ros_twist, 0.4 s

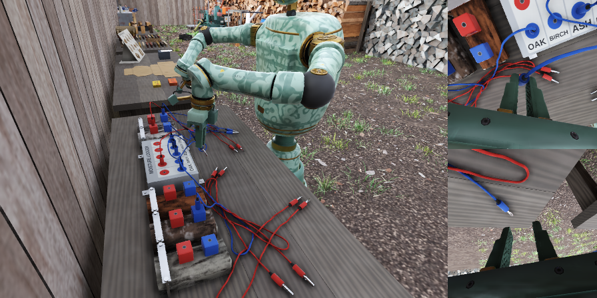R 330 -333 105, -50 -28 -82, 47 -88 2, 31. L 508 293 182, 7 -4 -100, -58 -81 -1, 12. Base. Camera 675 979 578, -29 -81 -51, -94 33 0

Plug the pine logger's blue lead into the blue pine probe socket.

right_twist: {linear: {x: -0.051, y: 0.095, z: -0.108}, angular: {x: -0.33, y: 0.45, z: 0.54}}
right_gripper: {position: 0.031}
left_twist: {linear: {x: 0.073, y: 0.105, z: 0.004}, angular: {x: -0.33, y: -0.68, z: 0.76}}
left_gripper: {position: 0.000}
cmd_vel: {linear: {x: 0.000, y: 0.000}, angular: {z: 0.000}}
